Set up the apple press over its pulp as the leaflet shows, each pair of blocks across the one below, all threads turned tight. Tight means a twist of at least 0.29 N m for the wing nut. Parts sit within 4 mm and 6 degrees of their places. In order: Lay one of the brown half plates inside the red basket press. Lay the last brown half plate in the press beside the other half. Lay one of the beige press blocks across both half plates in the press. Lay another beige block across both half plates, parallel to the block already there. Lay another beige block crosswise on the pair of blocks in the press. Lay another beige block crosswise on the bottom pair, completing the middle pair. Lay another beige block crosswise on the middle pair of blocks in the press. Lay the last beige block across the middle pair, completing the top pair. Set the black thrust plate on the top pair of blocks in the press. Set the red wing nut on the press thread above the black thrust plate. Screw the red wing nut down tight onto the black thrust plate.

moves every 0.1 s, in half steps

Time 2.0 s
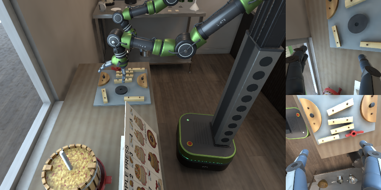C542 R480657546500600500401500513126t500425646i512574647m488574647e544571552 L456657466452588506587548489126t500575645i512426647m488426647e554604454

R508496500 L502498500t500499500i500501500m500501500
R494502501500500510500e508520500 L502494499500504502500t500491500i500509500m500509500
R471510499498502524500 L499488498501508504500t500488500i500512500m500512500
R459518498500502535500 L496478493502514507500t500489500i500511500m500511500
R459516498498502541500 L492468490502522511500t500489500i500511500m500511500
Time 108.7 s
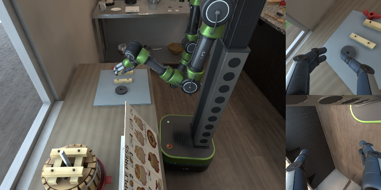C542 R620757552576564508435575512126t500425646i512574647m488574647e585651551 L466662483441578521569534564034t500526645i512475646m488475647e565651442

L518560664515462402500
L517560666490460401500
L517560668472456406500
L522562665475438430500
L525566662484418456500
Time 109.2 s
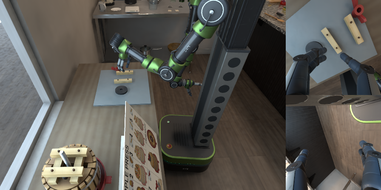C542 R619757552576564508435575512126t500425646i512574647m488574647e585651551 L470676516495600502551501586034t500526645i512475646m488475647e538643458

L527570652496406480500
L525572639502408494500
L518566608504426501500
L511558574504446501500
L505538539504468501500
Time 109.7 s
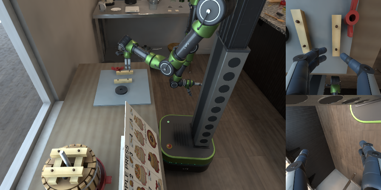C542 R620757552576564508435575512126t500425646i512574647m488574647e586651551 L474688539501600499502501600034t500526645i512475646m488475647e540641468

L503520518
hold
hold
hold
hold
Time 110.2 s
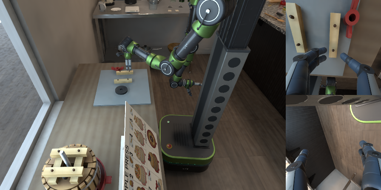C542 R620757552576564508435575512126t500425646i512574647m488574647e585651551 L475691542500600501495499600034t500526645i512475646m488475647e541641468

L502514499499498502500t500501500i500498500m500498500
L504528499499496502500
L505538497499494502500i500499500m500499500
L505540497t500501500
L502540499
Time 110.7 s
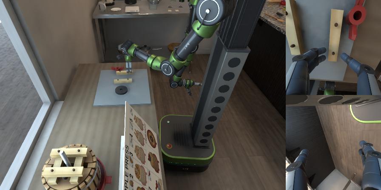C542 R620757552576564508435575512126t500425646i512574647m488574647e585651551 L475696542499600500493500600036t500527645i512474646m488474647e542642467

L502538499
L502526499500500500500
hold
hold
hold
Lt500496500i500504500m500505500
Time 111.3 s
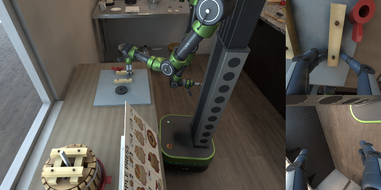C542 R620757552576564508435575512126t500425646i512574647m488574647e585651551 L475702542499600500492500600037t500528645i512474646m488474647e542642468

Li500505500
Lt500496500m500505500
Lt500496500i500505500m500505500
Lt500496500i500505500m500505500
Lt500496500i500505500m500505500
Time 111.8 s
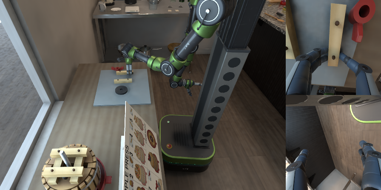C542 R620757552576564508435575512126t500425646i512574647m488574647e585651551 L475702542499600500492500600024t500522645i512481647m488481647e542642468

Lt500501500i500505500m500502500
Lt500493497i500506498m500506497
Lt500483494i500511496m500513495
Lt500476490i500516493m500517493
L501494498
L498474493500502500500i500517493m500518493
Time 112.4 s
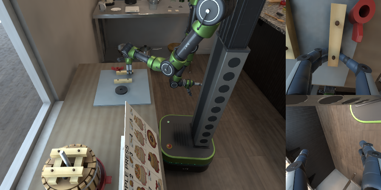C542 R620757552576564508435575512126t500425646i512574647m488574647e585651551 L475702542499600500492500600020t500520644i512482646m488482646e542642468

L495450482500506500500
L487428454
L479416423
L473412389
L467416367499498498500
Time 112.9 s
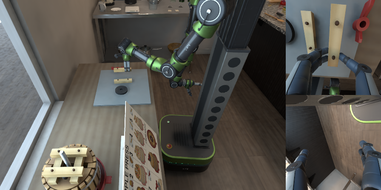C542 R620757552576564508435575512126t500425646i512574647m488574647e585651551 L472688531499600500495500600020t500519644i512482646m488483646e543643463

L463426351499490498500
L459434344498478499500
L460440340498466499500
L459444337498456499500
L459448337496450499500
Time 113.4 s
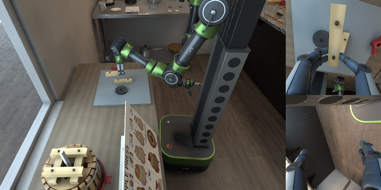C542 R620757552576564508435575512126t500425646i512574647m488574647e585651551 L463674499500600500478500598020t500519644i512482646m488483646e544646452

L457450337496448499500
L455452336496448499500
L455454336498448499500
L455454336498446499500
L455452336498446499500
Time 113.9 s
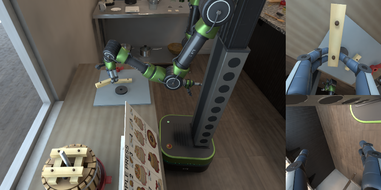C542 R620757552576564508435575512126t500425646i512574647m488574647e585651551 L454664465501600500444501583020t500519644i512482646m488483646e541645443

L455452336496446499500
L457452337496448499500
L457454337496448499500
L457454337498448499500
L455452336498448499500
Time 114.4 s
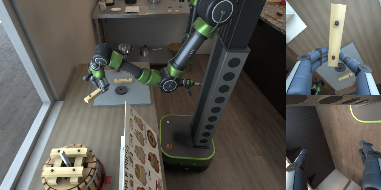C542 R620757552576564508435575512126t500425646i512574647m488574647e585651551 L444655431503600499417503556020t500519644i512482646m488483646e532641434

L455452336498448499500
L456452339498450499500
L458452339498454499500
L458454339496462501500
L459454337496468501500
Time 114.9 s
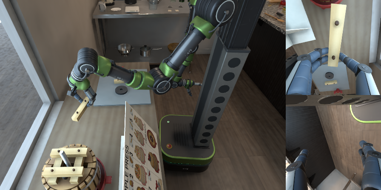C542 R620757551576564508435575512126t500425646i512574647m488574647e585651551 L435645396504600500403504524020t500519644i512482646m488482646e520631419

L460458335498472501500
L462460334498474499500
L466466335498476499500
L470472336498478501500
L476486343498480501500
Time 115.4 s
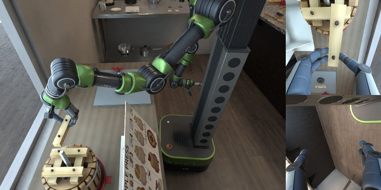C542 R620757551576564508435575512126t500425646i512574647m488574647e585651551 L427638361505600500400505505020t500519644i512482646m488482646e510615402

L485500356498484501500
L495518390498488501500
L503530428498490501500t500479491i500518492
L506526466
L503514489
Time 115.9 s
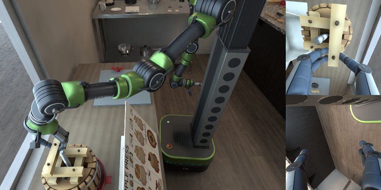C542 R620757551576564508435575512126t500425646i512574647m488574647e585651551 L425641339505600501400505496020t500519644i512482646m488483646e508602391

hold
L501500502499500502500
hold
hold
L503498503
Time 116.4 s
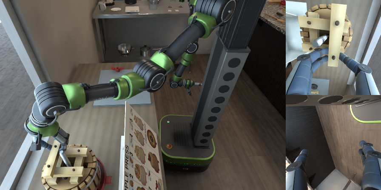C542 R620757551576564508435575512126t500425646i512574647m488574647e586651551 L425643338504600500400504495020t500520644i512482646m488483646e508603391

L503502505498502501500
L500506508498504501500
L500510508
L501512504
L503514503
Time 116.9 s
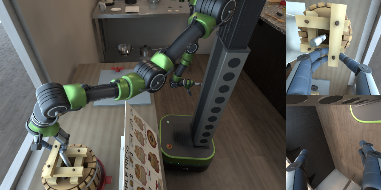C542 R620757551576564508435575512126t500425646i512574647m488574647e586651551 L425644339504600499400504497020t500520644i512482646m488483646e508604391

L504512501
L503512503
L501510502
L501506502
hold
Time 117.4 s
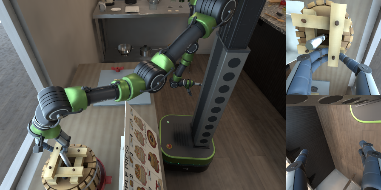C542 R620757551576564508435575512126t500425646i512574647m488574647e585651551 L425647339504600499400503497020t500519644i512482646m488482646e509605392

hold
Lt500486495i500512495m500512496
L501500502t500497499i500503499m500503499
L501498502t500501500i500499500m500499500
L503492503t500503500i500498500m500498500
L503470505t500503500i500497500m500497500
L504446514t500503500i500497500m500497500
L512430543500502500500
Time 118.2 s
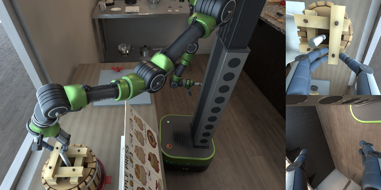C542 R619757551576564508435575512126t500425646i512574647m488574647e586651551 L425644340504600499400503497027t500523644i512478646m488479647e508604392

L523436578500504500500i500497500m500497500
L536460617500510500500t500501501
L542486646500516500500t500502501m500498500
L545510662501520498500
L546526668501522498500i500499500
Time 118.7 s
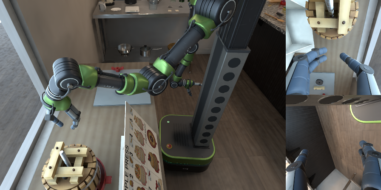C542 R620757551576564508435575512126t500425646i512574647m488574647e586651551 L431636363503600498400503504033t500526645i512476646m488476647e513619403

L548538669501524498500
L548544667502526499500
L549548665502528499500
L547552664502528499500
L547554664502530499500
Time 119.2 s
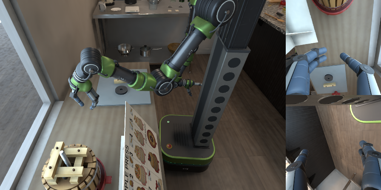C542 R620757551576564508435575512126t500425646i512574647m488574647e586651551 L440645397503600498403503523034t500526645i512475646m488475647e524635421

L545554664502532501500
L545554662502540501500
L545554662502546501500
L546554660502550501500
L546554660504552501500
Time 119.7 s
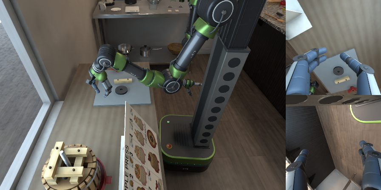C542 R620757552576564508435575512126t500425646i512574647m488574647e586651551 L448656428502600497411503546034t500526645i512475646m488475647e537644435

L546554660504554501500
L546552660502556499500
L546552660502556499500
L544554659502556499500
L544554659504554501500
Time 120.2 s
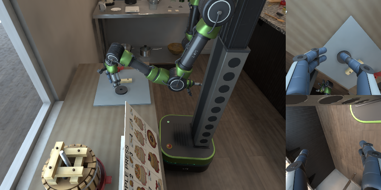C542 R620757552576564508435575512126t500425646i512574647m488574647e585651551 L458668465501600498440502580034t500526645i512475646m488475647e547647444

L544556659504554501500
L544556659504554501500
L543560657504554501500
L542564652504550499500
L540568644502544499500
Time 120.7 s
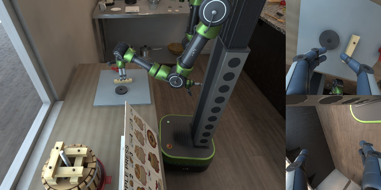C542 R620757552576564508435575512126t500425646i512574647m488574647e585651551 L467681498500600499475501597034t500526645i512475646m488475647e549647450

L533566614502532501500
L522560580502520501500
L512540543
hold
L503506503502502501500
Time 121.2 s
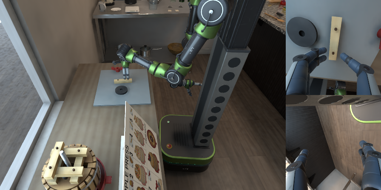C542 R620757552576564508435575512126t500425646i512574647m488574647e585651551 L471692515500600499489501599034t500526645i512475646m488475647e548646455

L501500498
hold
hold
L500510500t500502500i500499500m500498500
L499522498502500501500
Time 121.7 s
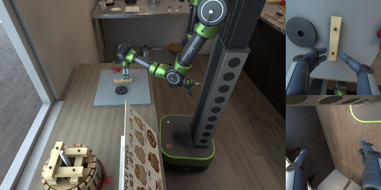C542 R620757552576564508435575512126t500425646i512574647m488574647e585651551 L471692515500600500490500600034t500526645i512475646m488475647e548646455

L499532498
L499536498i500499500
L501536498
L501534498
L502522499
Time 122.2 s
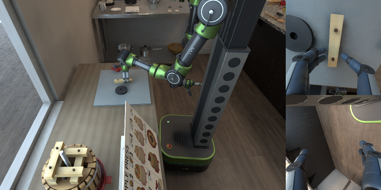C542 R620757552576564508435575512126t500425646i512574647m488574647e585651551 L471699515500600500490500600037t500528645i512474646m488474647e548646455

hold
L502502501
hold
hold
hold
Lt500495500i500505500m500505500
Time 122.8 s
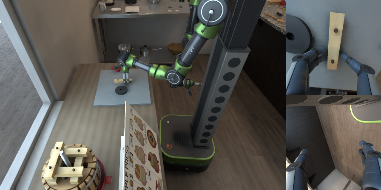C542 R620757552576564508435575512126t500425646i512574647m488574647e585651551 L471701515500600500490500600037t500528645i512474646m488474647e548646455

hold
Lt500495500m500505500
Lt500495500i500505500m500505500
Lt500495500i500505500m500505500
Lt500495500m500505500
Lt500496499i500502499m500503499
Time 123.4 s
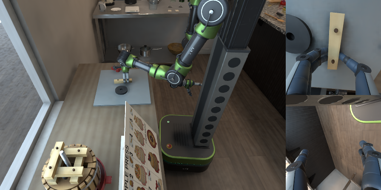C542 R620757552576564508435575512126t500425646i512574647m488574647e585651551 L471701515500600500490500600023t500520646i512480647m488481647e548646455

Lt500488495i500509497m500509496
Lt500480491i500515494m500516494
Lt500478489i500518493m500518493
L501490496t500479490i500519493m500519493
L501474496499498502500t500480491
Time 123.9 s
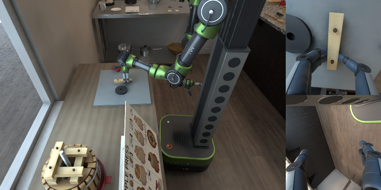C542 R620757552576564508435575512126t500425646i512574647m488574647e585651551 L471701515500600500490500600020t500518644i512481646m488481646e548646455

L499452483
L498430464
L492416435500498500500
L489408405
L486408381501492498500
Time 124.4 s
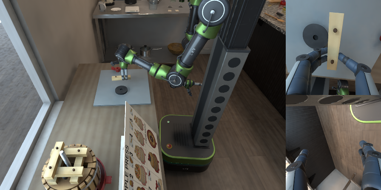C542 R620757552576564508435575512126t500425646i512574647m488574647e585651551 L469686503499600501489499599020t500518644i512481646m488481646e549647452

L483410363498482499500
L482416353498470499500
L481420348498460499500
L480426344499454498500
L479430341497452497500
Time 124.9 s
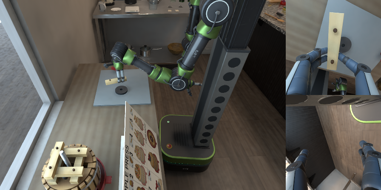C542 R620757552576564508435575512126t500425646i512574647m488574647e585651551 L465669472500600501465499594020t500518644i512481646m488481646e550648445

L479434339496452499500
L479436339496452499500
L478438337498450499500
L478440337498450499500
L477444334498450499500
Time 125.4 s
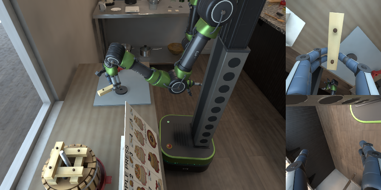C542 R620757552576564508435575512126t500425646i512574647m488574647e585651551 L460656439500600500435500576020t500518644i512481646m488481646e544646437

L477444334496452499500
L477448334497452497500
L478448335497452497500
L478452335498450499500
L477452334498450499500
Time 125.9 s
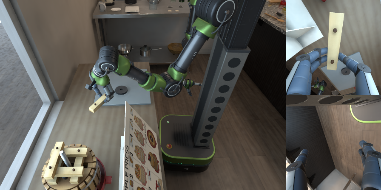C542 R620757552576564508435575512126t500425646i512574647m488574647e585651551 L455645404502600500412502548020t500518644i512481646m488481646e534641425

L477456332498452499500
L475460332498452499500
L475464332498452499500
L475468334498454499500
L477476334498458499500
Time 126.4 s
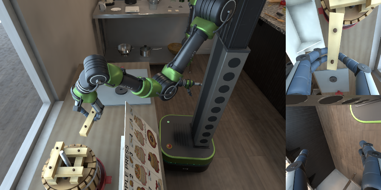C542 R620757551576564508435575512126t500425646i512574647m488574647e585651551 L449638369503600501401503516020t500518644i512481646m488481646e525631408

L475484338498464499500
L476496349498472499500
L478508366498480501500t500481492i500519492m500520492
L483522395496484501500
L488532430496488501500
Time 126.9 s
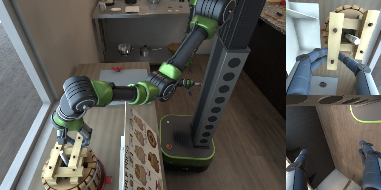C542 R620757551576564508435575512126t500425646i512574647m488574647e585651551 L445639340504600501400504498020t500518644i512481646m488481646e519618393

L493530462498492501500
L496520486
L501508498
hold
hold
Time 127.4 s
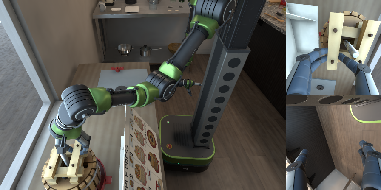C542 R620757551576564508435575512126t500425646i512574647m488574647e585651551 L444643336504600501400504495020t500518644i512481646m488481646e519616391

hold
hold
hold
L503496505
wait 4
L499498502498500499500
